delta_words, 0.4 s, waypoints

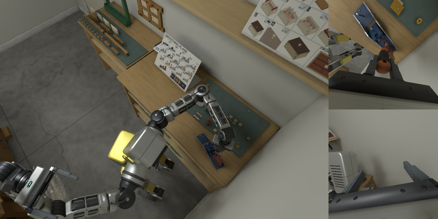R -368 638 31, 92 24 -31, -30 -7 -95, 110. L 249 1131 313, -4 100 -9, 91 0 -42, 31. Base. Camera 1321, -6 88 46, 100 7 0

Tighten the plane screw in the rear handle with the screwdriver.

R down 1 away 1 tipleft 1 L down 6 tipaway 0 close 31 B500500500
